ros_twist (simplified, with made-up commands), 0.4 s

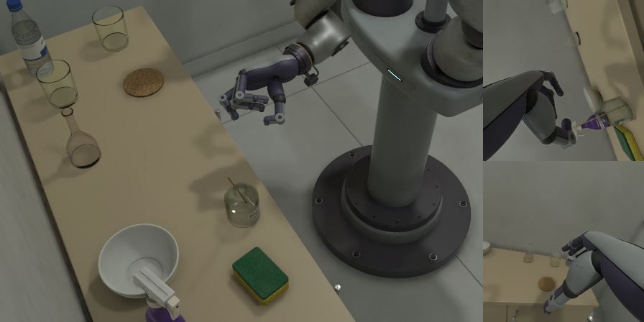R 463 -185 1104, 47 29 -84, 87 -30 38, 106, tips 16 -12 136, 28 115 137, 6 116 138, -18 116 134. L 583 201 961, 62 74 -27, -78 62 -11, 25, tips 17 -19 117, 26 -84 117, 6 -36 98, -11 -31 88. Camera 906 966 1855, -23 -59 -77, -89 44 -7

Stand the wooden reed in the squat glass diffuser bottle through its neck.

right_twist: {linear: {x: 0.000, y: 0.000, z: 0.000}, angular: {x: 0.00, y: 0.00, z: 0.00}}
right_gripper: {position: 0.106}
right_thumb: {thumb_x: 0.000, thumb_y: 0.000, thumb_z: 0.000}
right_index: {index_x: 0.000, index_y: 0.000, index_z: 0.000}
right_middle: {middle_x: 0.000, middle_y: 0.000, middle_z: 0.000}
right_ring: {ring_x: 0.000, ring_y: 0.000, ring_z: 0.000}
left_twist: {linear: {x: -0.002, y: -0.003, z: 0.002}, angular: {x: 0.00, y: 0.00, z: 0.00}}
left_gripper: {position: 0.025}
left_thumb: {thumb_x: 0.000, thumb_y: 0.000, thumb_z: 0.000}
left_index: {index_x: 0.000, index_y: 0.000, index_z: 0.000}
left_middle: {middle_x: 0.000, middle_y: 0.000, middle_z: 0.000}
left_ring: {ring_x: 0.000, ring_y: 0.000, ring_z: 0.000}
